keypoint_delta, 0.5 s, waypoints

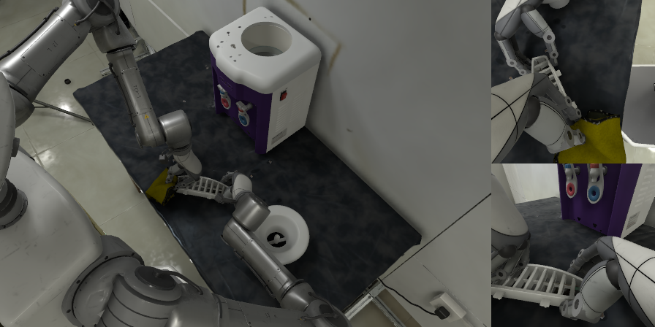R -62 1059 546, -54 82 18, 31 0 95, 40, tips 14 21 134, 25 79 136, 6 76 135, -11 72 131. L -207 1030 552, -57 82 -11, -82 -55 16, 8, tips 15 -29 135, 26 -52 135, 9 -55 136, -11 -73 130. Base. Camera 1088, 1 85 52, 100 -1 0

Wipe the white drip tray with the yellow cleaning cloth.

R499500500503500515494501486t497519496i499489498m501494498r499499500 L505502500507504499493495501t506457483i493519490m496514493r499492502 B500500500
